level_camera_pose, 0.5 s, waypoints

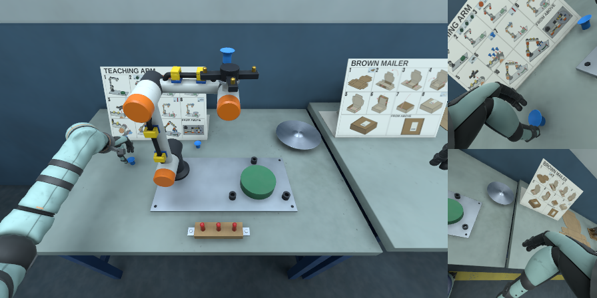R 347 228 165, -19 94 -28, 53 34 77, 81, tips 13 -10 103, 18 89 104, 3 90 105. L -362 516 462, 0 100 0, 0 0 -100, 40, tips 13 -13 105, 18 -66 105, 3 -65 106. Base. Head 0 36. Camera 555, 0 72 69, 100 0 0
R587557291481594472553534577081t500500500i500500500m500500500 L410629366500600500500500400040t500500500i500500500m500500500 B500500500 E500500

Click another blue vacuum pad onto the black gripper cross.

L410635366499600501500501400040
